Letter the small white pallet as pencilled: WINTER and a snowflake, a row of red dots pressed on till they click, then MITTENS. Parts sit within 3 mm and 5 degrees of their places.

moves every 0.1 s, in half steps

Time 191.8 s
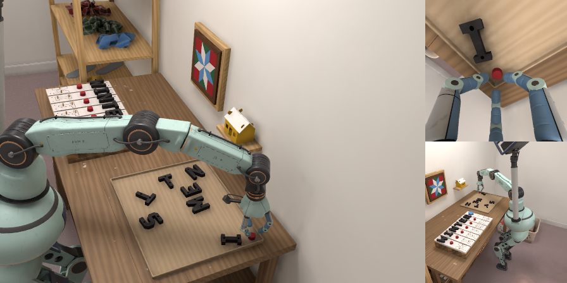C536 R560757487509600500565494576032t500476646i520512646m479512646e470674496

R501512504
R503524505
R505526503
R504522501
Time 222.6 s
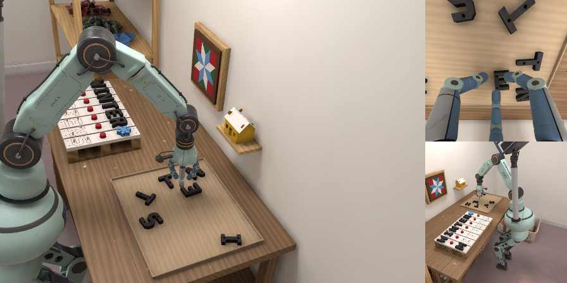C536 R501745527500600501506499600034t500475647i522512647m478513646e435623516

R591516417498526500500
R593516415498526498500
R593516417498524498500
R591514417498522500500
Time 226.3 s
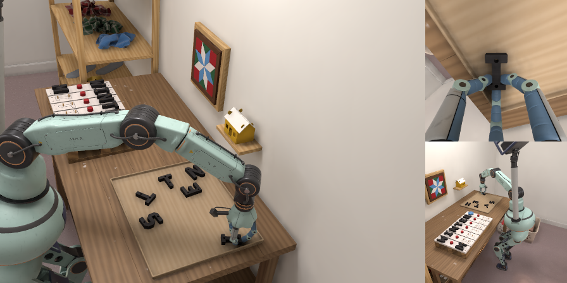C536 R548764483500600500545500589018t500484647i514508647m484510647e468668494

R500500500t500507496i491494495m511494495
Rt500509496i489494494m512493494
hold
Rt500506497i493497496m507496496
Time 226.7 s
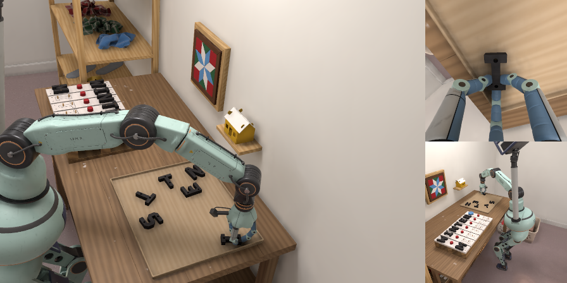C536 R548764483500600500545500589016t500485646i514508646m485509646e468668494

hold
hold
Ri493496497
hold
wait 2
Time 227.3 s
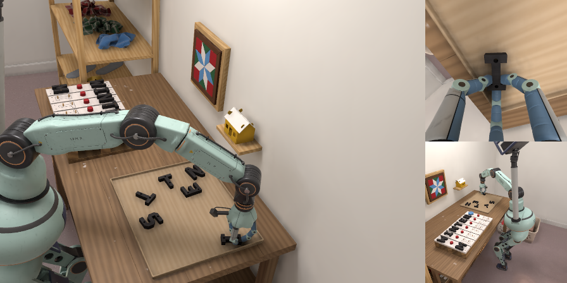C536 R548764483500600500545500589016t500485646i514508646m485509646e468668494

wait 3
R500494500
R500482500
R495468503500498500500
R488454510
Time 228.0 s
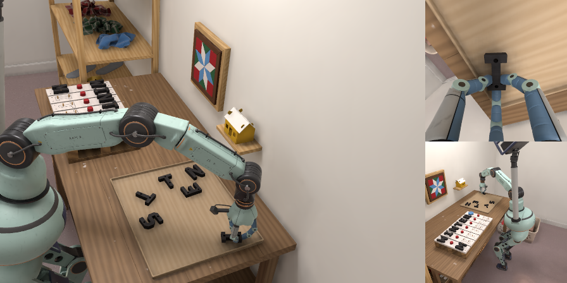C536 R548761483500600500545500589016t500485646i514508646m485509646e467666494

R470450526
R447456550500498502500
R426464570500496502500
R416476580500496500500i491496495m508494496
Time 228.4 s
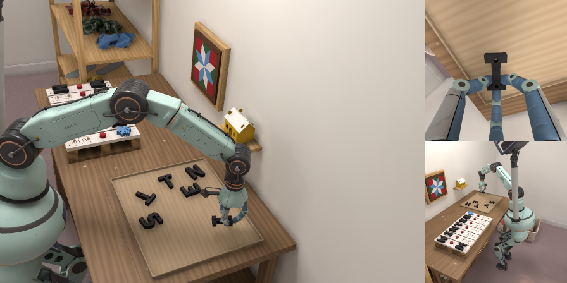C536 R537751493500600500543500590016t500485646i514508646m485509646e460649500

R411480583500496500500t500507497i490495495m509494496
R411484583502494502500t500508496i489495494m510493495
R411486583502494502500
R411486583500496502500m511494495
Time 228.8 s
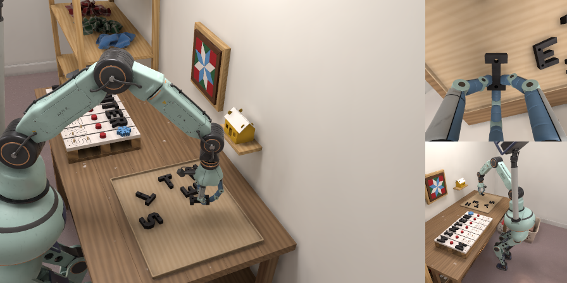C536 R518747512501600500539500592015t500486646i513508646m485509646e447632510

R409484585500496502500i490495495
R409484585502494502500
R411484583502494502500
R413486582500494502500
